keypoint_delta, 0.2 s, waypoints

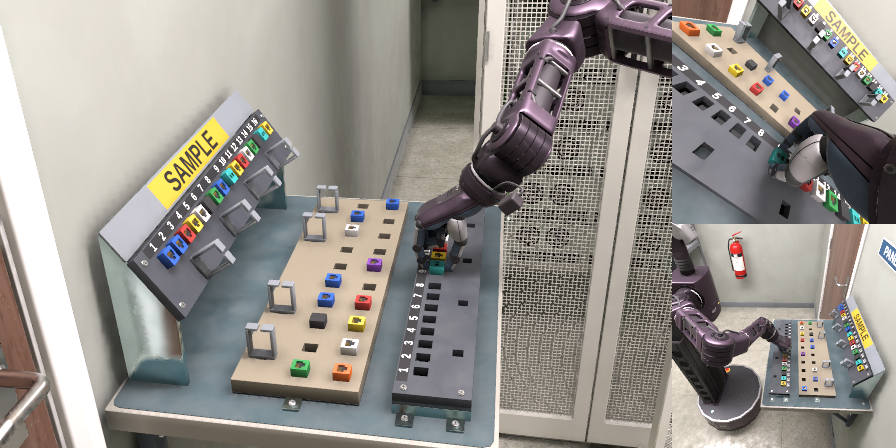R 116 559 914, -2 100 -1, -98 -2 20, 9, tips 13 24 104, 13 55 106, 6 37 53, -8 35 47, -18 35 43. Base. Camera 597, -2 47 88, 100 5 0

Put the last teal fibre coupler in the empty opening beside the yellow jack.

R498496500511501499495501502t500493500i500507500m500500502r500500500l500500501 B500500500
